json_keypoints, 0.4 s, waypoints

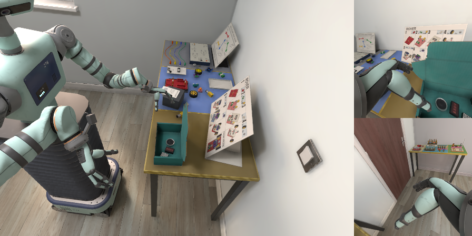R 450 -315 1130, 69 25 -68, 11 -97 -24, 81, tips 13 -10 103, 18 89 104, 3 90 105. L 557 108 1002, 40 -45 -80, -72 -70 3, 81, tips 13 11 103, 18 -89 104, 3 -90 105. Base. Camera 623 -585 1691, 0 67 -74, 99 10 9
{"right": {"points": [366.7, -344.2, 1211.6, 444.4, -266.1, 1142.2, 455.6, -363.2, 1118.4], "thumb": [12.6, -10.3, 103.3], "index": [17.8, 89.0, 104.3], "middle": [3.4, 89.6, 105.3]}, "left": {"points": [508.3, 161.2, 1098.1, 520.7, 72.6, 1003.6, 593.0, 142.5, 1001.1], "thumb": [12.6, 10.8, 103.1], "index": [17.8, -89.2, 104.2], "middle": [3.2, -89.5, 105.1]}, "base": [0.0, 0.0, 0.000]}

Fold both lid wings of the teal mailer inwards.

{"right": {"points": [367.3, -342.8, 1211.7, 445.0, -264.9, 1142.3, 456.3, -362.0, 1118.7]}, "left": {"points": [508.9, 162.4, 1097.5, 521.3, 73.7, 1003.1, 593.5, 143.7, 1000.5], "thumb": [12.7, 10.2, 103.0], "index": [17.6, -89.1, 104.1], "middle": [3.1, -89.4, 105.7]}, "base": [18.0, -55.3, 0.122]}
